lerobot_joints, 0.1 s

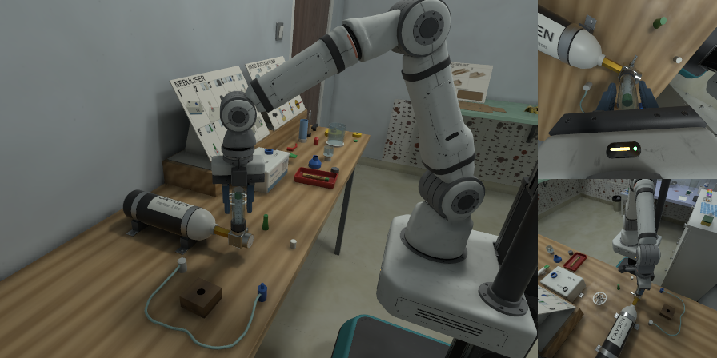R joints -31 22 100 0 58 -91, 504 267 137, 0 -1 -100, -84 -54 0, 40. Torso joints 379. Camera 192 828 532, 35 -82 -45, -91 -41 4
{"j1.pos": -31.2, "j2.pos": 22.1, "j3.pos": 100.2, "j4.pos": -0.4, "j5.pos": 57.9, "j6.pos": -91.5, "grip.pos": 36, "t1.pos": 379.3}

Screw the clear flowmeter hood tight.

{"j1.pos": -31.2, "j2.pos": 22.1, "j3.pos": 100.1, "j4.pos": -0.4, "j5.pos": 57.9, "j6.pos": -91.8, "grip.pos": 36, "t1.pos": 379.4}
